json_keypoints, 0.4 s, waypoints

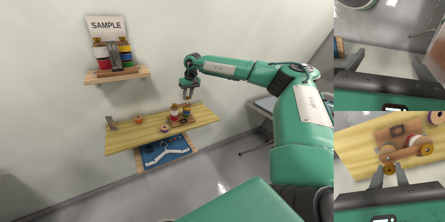R 637 -363 152, 0 1 -100, 10 100 1, 27. L 365 437 175, 0 0 -100, 0 100 0, 110. Base. Head -21 38. Camera 134 -31 510, 73 -29 -62, -36 -93 0
{"right": {"points": [636.9, -364.6, 271.8, 634.6, -386.8, 151.6, 639.2, -339.9, 152.0]}, "left": {"points": [365.2, 436.6, 295.1, 365.0, 501.5, 175.1, 365.0, 371.5, 175.1]}, "base": [0.0, 0.0, 0.000], "head": [-0.372, 0.668]}

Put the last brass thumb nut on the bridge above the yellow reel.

{"right": {"points": [624.5, -364.1, 265.8, 622.5, -383.6, 145.6, 626.5, -342.6, 145.9]}, "left": {"points": [365.0, 436.6, 295.1, 364.9, 501.6, 175.1, 364.9, 371.6, 175.1]}, "base": [0.0, 0.2, 0.000], "head": [-0.371, 0.667]}
